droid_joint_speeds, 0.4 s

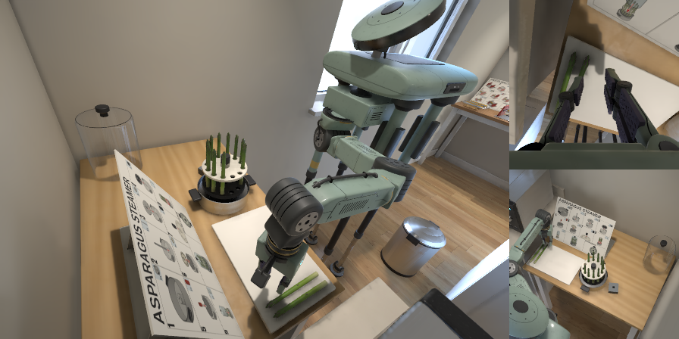R joints -72 102 83 70 -100 -104 154, 707 357 928, -6 -2 -100, 44 -90 -1, 32. Torso joints 604. Base. Camera 925 543 1423, -45 -67 -59, -87 47 12

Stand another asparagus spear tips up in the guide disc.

[-0.03, -0.13, 0.02, 0.04, 0.12, 0.06, 0.43, 0.73, 0.001, 0.000, 0.000, 0.000]
